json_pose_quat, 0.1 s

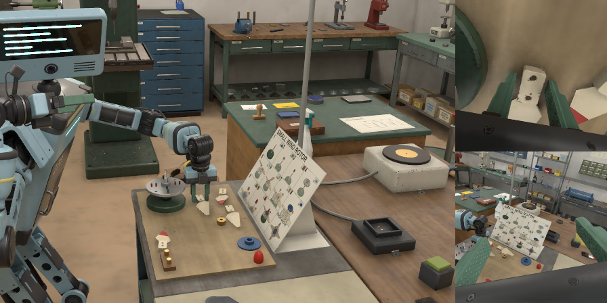R 286 -408 548, 79 61 -7, 58 -70 42, 110. L 554 126 25, 0 0 -100, 96 27 0, 38. Base. Camera 610 -1607 933, 2 92 -38, 100 -1 3
{"right": {"position": [0.286, -0.408, 0.548], "rotation": [0.077, -0.624, -0.381, -0.679], "gripper": 0.110}, "left": {"position": [0.554, 0.126, 0.025], "rotation": [0.001, -0.603, -0.797, -0.001], "gripper": 0.038}, "base": [0.000, 0.000, 0.000]}

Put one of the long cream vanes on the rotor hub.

{"left": {"position": [0.555, 0.126, 0.025], "gripper": 0.000}}
